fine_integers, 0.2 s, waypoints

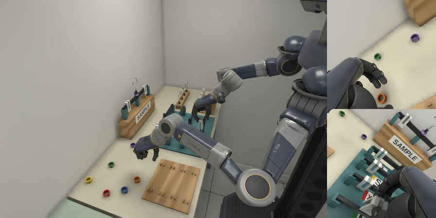R 430 50 162, 0 -1 -100, 100 0 0, 13, tips 15 32 124, 24 60 125, 7 60 125, -10 43 56, -22 42 51. L 597 311 103, 0 -2 -100, -100 -2 1, 38, tips 15 -21 124, 24 -73 125, 7 -74 125, -10 -40 66, -21 -39 60. Base. Camera 309 826 698, 32 -79 -52, -93 -36 -3
43042,5026,16154,22160,22247,-133,1270,1528,3233,12418,2423,5992,12540,700,6015,12542,-1030,4304,5590,-2199,4190,5092,59740,31093,10341,22278,-21849,217,3798,1452,-2059,12403,2382,-7343,12529,665,-7371,12514,-997,-4026,6590,-2149,-3873,5963,0,0,0

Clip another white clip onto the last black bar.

43022,6961,14991,22169,22304,-15,0,1789,5229,11719,2180,5042,12152,609,5042,12133,-1067,4263,5551,-2159,4186,5086,62104,35600,9923,22290,-22054,149,3797,1465,-2102,12440,2379,-7349,12527,662,-7377,12510,-1003,-4034,6574,-2127,-3869,5963,3,2,2
